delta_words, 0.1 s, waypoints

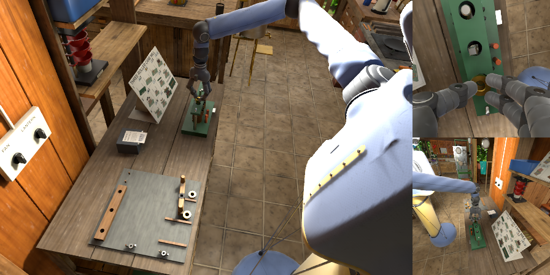R 23 894 1150, 1 100 -3, 91 -3 -41, 11, tips 0 -17 174, 15 16 176, -15 16 177. Base. Camera 1116, 5 73 69, 100 -7 0

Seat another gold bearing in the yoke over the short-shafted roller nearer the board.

R right 1 away 1 close 11t500513495i500491496m500488495 B500500500
